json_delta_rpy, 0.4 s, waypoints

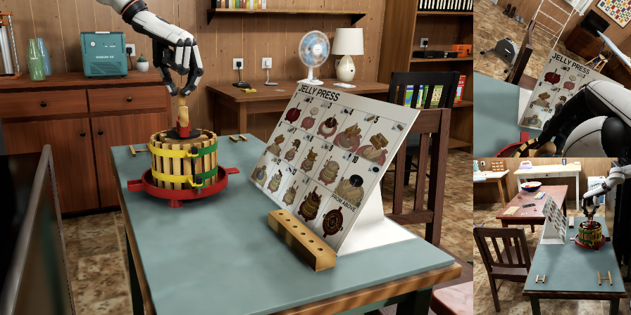R 692 -17 270, 6 -3 -100, 84 -54 7, 9, tips 21 52 176, 35 82 179, 8 81 177, -15 62 79, -31 60 72. Base. Camera 354 -974 414, 44 84 -31, 89 -46 0

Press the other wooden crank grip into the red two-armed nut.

{"arm": {"position": {"x": -0.8, "y": 0.1, "z": -10.0}, "rotation": {"roll": 0.2, "pitch": -1.3, "yaw": 0.0}, "grip": 0.00, "thumb": {"thumb_x": 4.0, "thumb_y": 22.0, "thumb_z": -8.0}, "index": {"index_x": -4.0, "index_y": -17.0, "index_z": -7.0}, "middle": {"middle_x": -0.2, "middle_y": -8.4, "middle_z": -4.0}, "ring": {"ring_x": 0.5, "ring_y": -0.3, "ring_z": 0.5}, "little": {"little_x": 0.3, "little_y": -0.1, "little_z": -0.2}}, "base": {"forward": -0.1, "left": 0.0, "turn_left": 0.0}}
